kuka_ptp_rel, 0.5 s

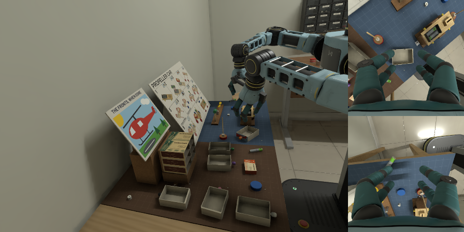R joints 106 45 -104 107 -79 84 65, 453 -159 63, -1 1 -100, -100 9 1, 52, tips 19 -34 131, 19 34 131, -19 34 131, -19 -34 131. L joints 87 78 -76 126 -76 77 -78, 413 211 110, 16 -38 -91, -61 -77 21, 45, tips 19 31 131, 19 -30 131, -19 -30 131, -19 31 131. Torso joints 565. Base. Camera 405 946 450, 35 -84 -41, -94 -32 -14

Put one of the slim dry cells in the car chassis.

R: PTP_REL {A1 -7.91, A2 -2.62, A3 5.00, A4 -17.92, A5 11.37, A6 3.78, A7 -52.37}
R: GRIP(51.8)
